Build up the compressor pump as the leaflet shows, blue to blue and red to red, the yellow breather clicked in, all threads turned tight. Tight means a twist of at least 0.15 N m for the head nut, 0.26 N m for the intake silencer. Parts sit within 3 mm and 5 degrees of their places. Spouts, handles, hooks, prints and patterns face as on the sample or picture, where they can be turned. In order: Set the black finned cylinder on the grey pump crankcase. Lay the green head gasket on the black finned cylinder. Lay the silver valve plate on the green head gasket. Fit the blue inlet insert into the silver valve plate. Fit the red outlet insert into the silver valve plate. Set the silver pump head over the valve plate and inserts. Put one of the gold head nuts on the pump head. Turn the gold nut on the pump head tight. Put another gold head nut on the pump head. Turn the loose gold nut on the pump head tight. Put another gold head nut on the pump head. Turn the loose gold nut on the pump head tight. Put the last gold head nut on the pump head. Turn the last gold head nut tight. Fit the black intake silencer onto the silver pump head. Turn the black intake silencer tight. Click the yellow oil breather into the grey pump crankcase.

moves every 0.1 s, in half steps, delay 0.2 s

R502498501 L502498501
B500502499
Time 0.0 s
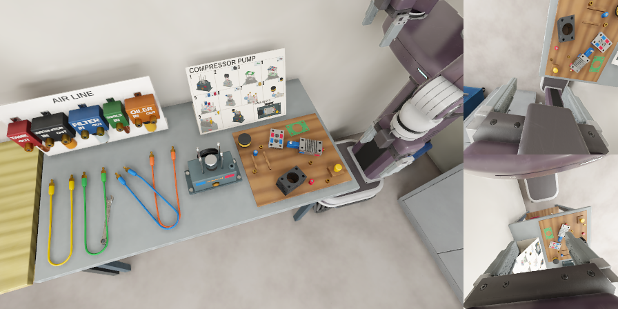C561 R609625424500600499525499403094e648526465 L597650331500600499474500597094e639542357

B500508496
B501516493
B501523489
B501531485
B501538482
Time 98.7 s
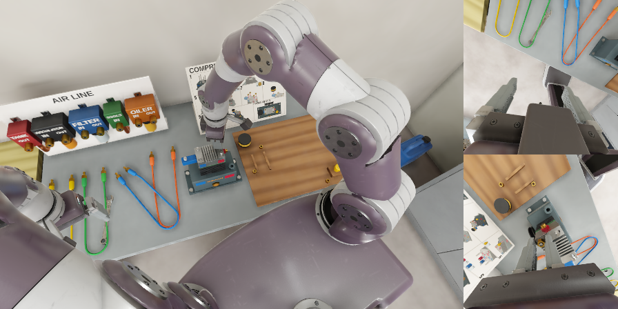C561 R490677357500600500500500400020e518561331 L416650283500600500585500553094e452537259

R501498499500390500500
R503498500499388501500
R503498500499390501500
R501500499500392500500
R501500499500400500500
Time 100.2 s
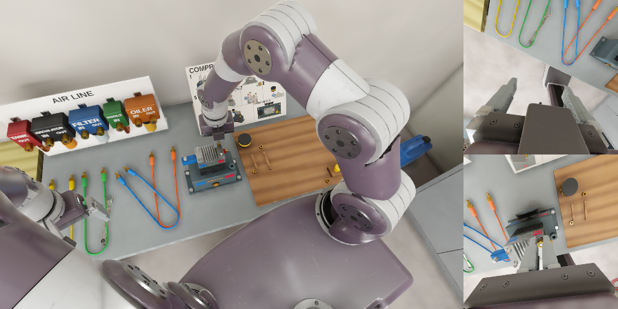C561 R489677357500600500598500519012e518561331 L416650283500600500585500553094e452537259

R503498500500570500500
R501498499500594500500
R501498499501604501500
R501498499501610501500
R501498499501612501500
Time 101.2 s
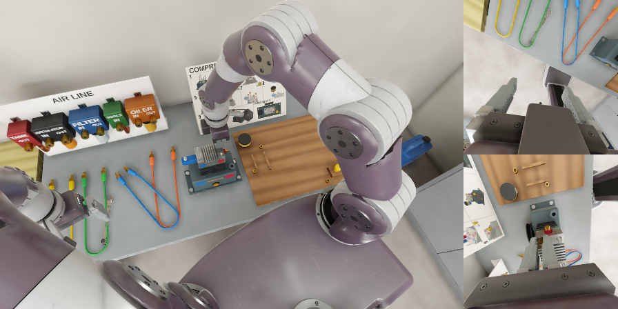C561 R490677357500600500516500401012e518561331 L416650283500600500585500553094e452537259

R500498500501610501500
R500500500503610500500
R500500500503610500500
R499500501503612500500
R500498503503610500500
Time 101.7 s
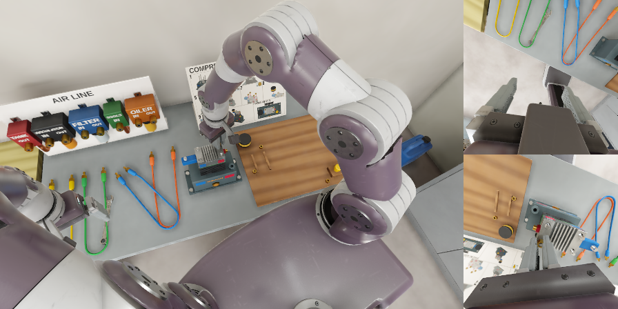C561 R490677356500600500423500437012e518561331 L416650283500600500585500553094e452537259

R500500503503610500500
R500500503503612500500
R501500501503612500500
R501500501503610500500
R501500501503610500500
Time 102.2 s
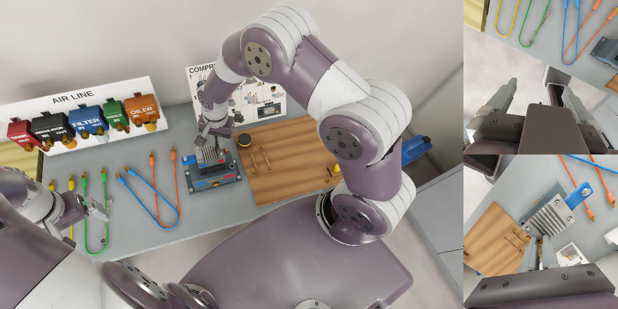C561 R489677356500600499406500535012e518562331 L416650283500600500585500553094e452537259

R503500503503612500500
R503500503501612499500
R503500503501608499500
R503500503501600499500
R503500500501584499500
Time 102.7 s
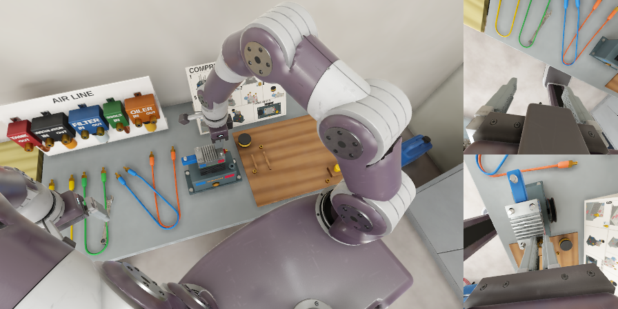C561 R489677356500600499483501599012e518562331 L416650283500600500585500553094e452537259

R503500500501550499500
hold
hold
hold
R503498500501500499510
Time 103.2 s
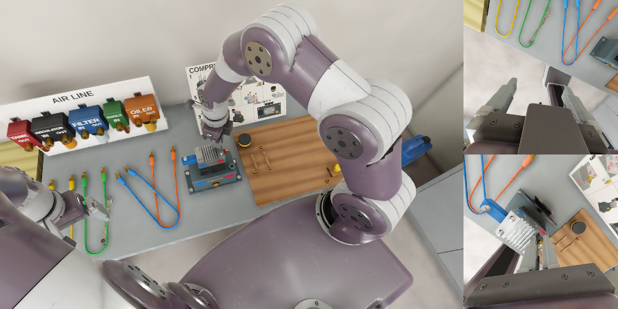C561 R489677357500600499533501594012e518562331 L416650283500600500585500553094e452537259

R503498500501500499508
hold
hold
R503500497500480500500
R503500497500446500500
R503498500500418500500
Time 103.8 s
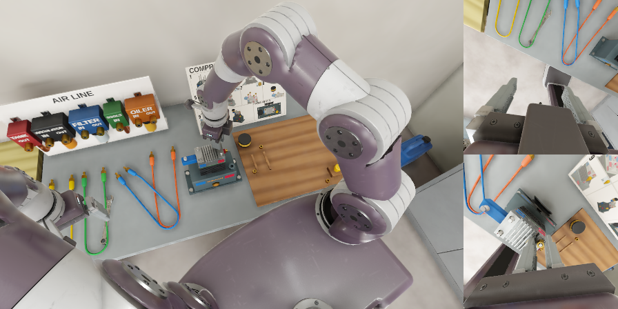C561 R489677357500600499533500594020e518562331 L416650283500600500585500553094e452537259

R503498500500400500500
R501498499499392501500
R503498497499390501500
R504498499500390500500
R503498500500390500500
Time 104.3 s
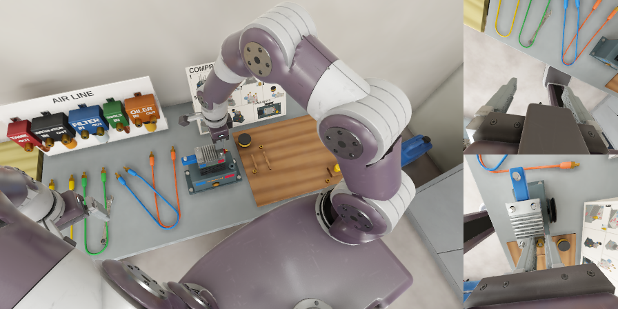C561 R489677357500600500458500591020e518562331 L416650283500600500585500553094e452537259

R501498499500388500500
R503498500500388500500
R503500500499390499500
R503500500499390499500
R501498499499388501500
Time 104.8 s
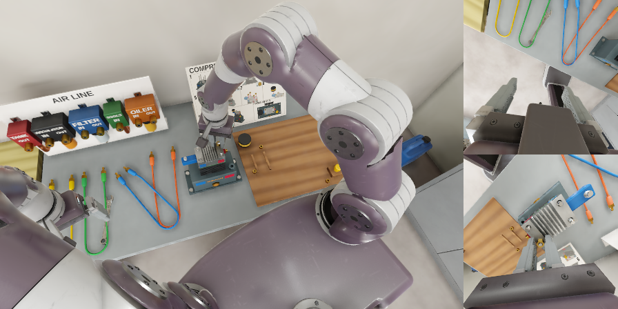C561 R489677357500600501400500509020e518561330 L416650283500600500585500553094e452537259

R504498499499390501500
R504498499500390500500
R503498500500390500500
R501498499500390500500
R501498499500388500500
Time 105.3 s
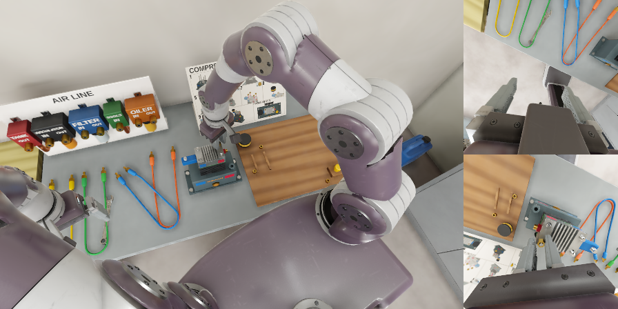C561 R490677357500600500442500419020e518561331 L416650283500600500585500553094e452537259

R501498499500388500500
R503498500500388500500
R503500500500390500500
R503500500500390500500
R501498499500388500500
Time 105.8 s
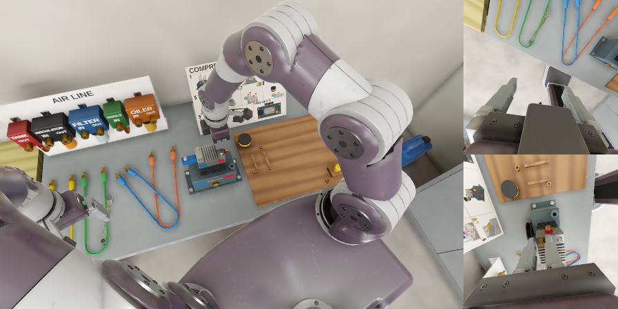C561 R490677357499600500541500409020e518561331 L416650283500600500585500553094e452537259

R501498499500388500500
R500498500500396500500
R501498499500406500500
R503498500500432500500
R503498500500468500500
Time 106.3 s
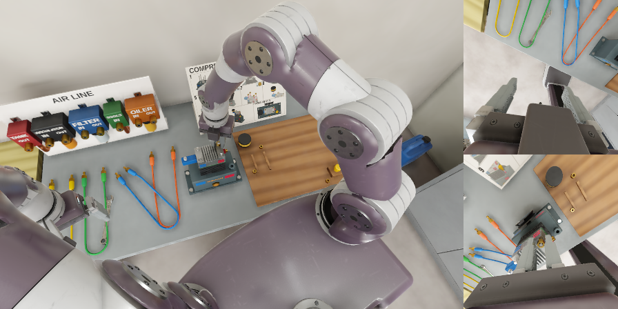C561 R489677357500600500599500488020e518562331 L416650283500600500585500553094e452537259

hold
hold
R501500499500502500480
hold
hold
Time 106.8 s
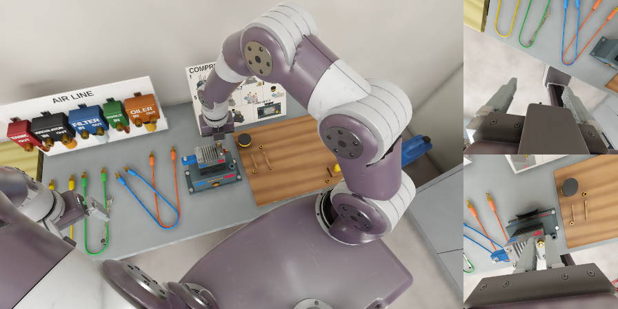C561 R489677357500600500598500519020e518562331 L416650283500600500585500553094e452537259

hold
R501498499500518500500
R501498499500552500500
R501498499500582500500
R501498499501600501500
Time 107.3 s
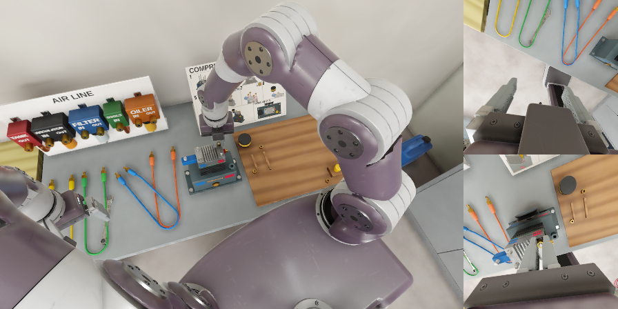C561 R489677357500600500600500508012e518562331 L416650283500600500585500553094e452537259

R501500499501608501500
R501500499501610501500
R501500499501610501500
R501500499501610501500
R500500500501612499500
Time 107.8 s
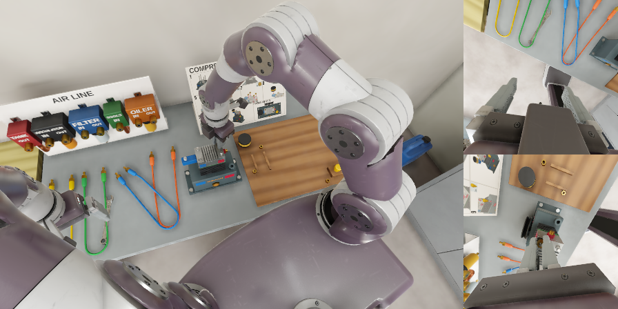C561 R490677357500600500563500423012e518562331 L416649283500600500585500553094e452537259

R500500500501612499500
R500500500501610501500
R500500500501610501500
R500500500503612500500
R499500501503612500500
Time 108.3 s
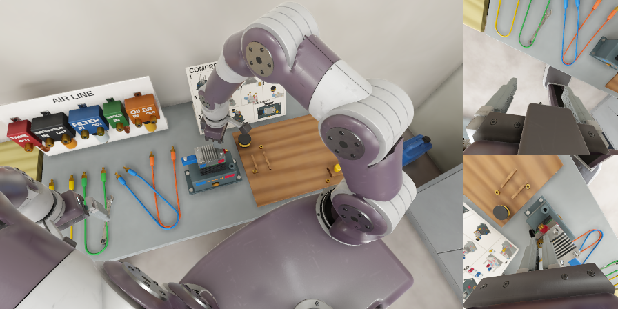C561 R490677356500600499465500406012e518562331 L416650283500600500585500553094e452537259

R499500501503610500500
R500500503503610500500
R500500503503610500500
R500500503503610500500
R500500503503612500500
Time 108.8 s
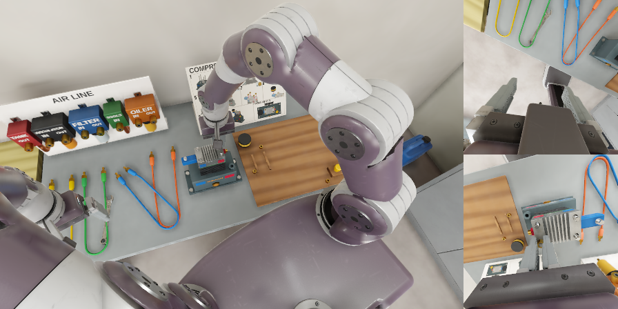C561 R490677356500600499401500483012e518562331 L416650283500600500585500553094e452537259

R500500503503612500500
R503500503501610499500
R503500503501610499500
R503500503501612499500
R503500503501612499500
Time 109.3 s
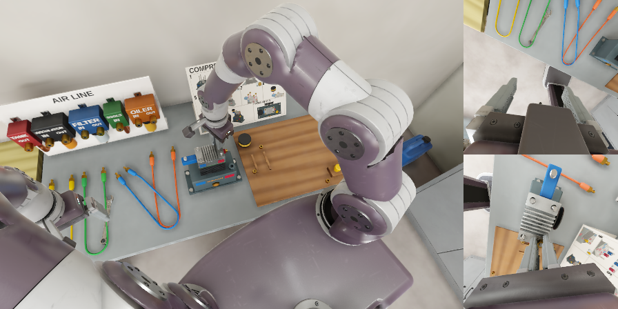C561 R489677356500600499436500577012e518562331 L415650283500600500585500553094e452537259

R503500503501604499500
R504500501501594499500
R504500501501568499500
R503500500501532499500
hold
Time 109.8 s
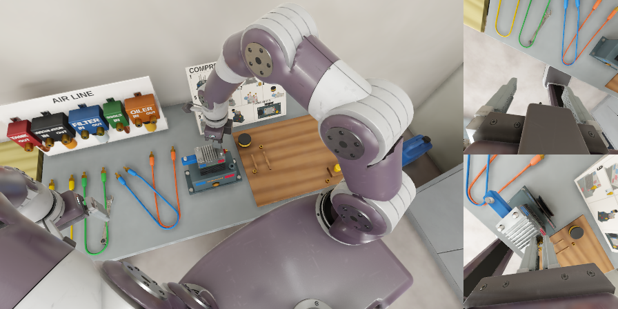C561 R489677357499600499526501597012e518562331 L416650283500600500585500553094e452537259

hold
hold
R503500500501500499510
R503500500501500499508
R503498500
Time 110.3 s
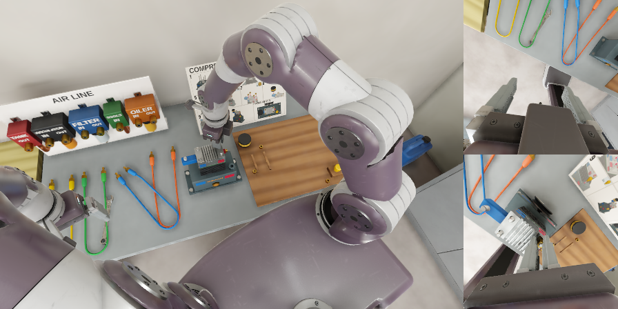C561 R489677357500600500533501594014e518562331 L416650283500600500585500553094e452537259

hold
R503498497500480500500
R503498497500446500500
R501498499500418500500
R503498500499400499500
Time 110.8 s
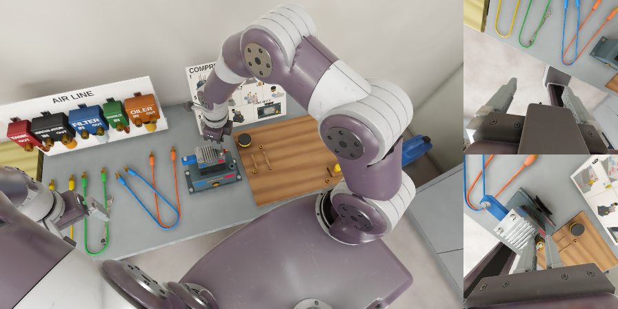C561 R489677357500600500522500598020e518562330 L416650283500600500585500553094e452537259

R503498500499392499500
R503498500499390501500
R503498497499390501500
R503498497500390500500
R501498499500390500500
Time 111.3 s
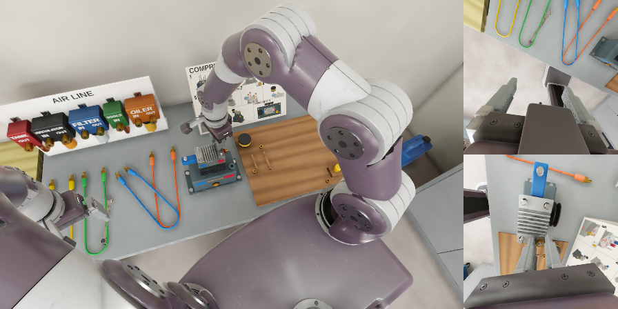C561 R489677357500600500432500574020e518562330 L416650283500600500585500553094e452537259

R503500500499390499500
R504500499499388499500
R503498500499388501500
R503498500499390501500
R504498499500390500500
